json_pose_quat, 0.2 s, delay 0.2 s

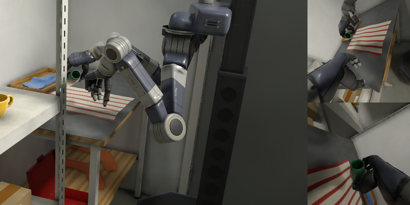R 525 127 125, 39 -20 -90, 78 58 21, 48, tips 15 16 124, 22 78 125, 4 80 125, -13 76 122, -27 77 109. L 313 333 133, 0 0 -100, -76 65 0, 43, tips 14 -18 124, 24 -76 126, 6 -76 125, -10 -40 66, -21 -39 60. Base. Camera -117 1441 569, 20 -92 -34, -96 -25 10
{"right": {"position": [0.525, 0.127, 0.125], "rotation": [0.223, 0.456, 0.862, 0.004], "gripper": 0.048, "thumb": [0.015, 0.016, 0.124], "index": [0.022, 0.078, 0.125], "middle": [0.004, 0.080, 0.125], "ring": [-0.013, 0.076, 0.122], "little": [-0.027, 0.077, 0.109]}, "left": {"position": [0.313, 0.333, 0.133], "rotation": [0.002, -0.419, 0.908, -0.001], "gripper": 0.043, "thumb": [0.014, -0.018, 0.124], "index": [0.024, -0.076, 0.126], "middle": [0.006, -0.076, 0.125], "ring": [-0.010, -0.040, 0.066], "little": [-0.021, -0.039, 0.060]}, "base": [0.000, 0.000, 0.000]}

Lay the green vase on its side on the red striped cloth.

{"right": {"position": [0.498, 0.077, 0.102], "rotation": [0.337, 0.334, 0.873, -0.114], "gripper": 0.034, "thumb": [0.016, 0.041, 0.119], "index": [0.020, 0.063, 0.122], "middle": [0.004, 0.073, 0.123], "ring": [-0.013, 0.074, 0.121]}, "left": {"gripper": 0.044, "thumb": [0.015, -0.018, 0.124], "little": [-0.021, -0.039, 0.059]}}
